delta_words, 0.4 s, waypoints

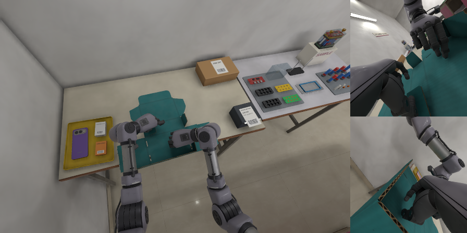R 36 793 281, -32 90 29, -91 -20 -37, 9, tips 15 30 124, 22 64 126, 5 44 74, -11 40 66, -27 38 59. L -62 783 368, 25 90 35, -81 39 -43, 26, tips 15 -18 109, 23 -74 110, 5 -43 74, -11 -40 66, -27 -37 60. Base. Camera 1634, 5 88 48, 100 -5 0

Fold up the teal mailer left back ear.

R right 2 down 13 near 2 tipnear 1 open 19t504481503i500500500m500500500r500500500l500499500 L right 2 up 12 near 1 cw 1 tipleft 1 open 1t500501499i500500500m500500500r500500500l500500501
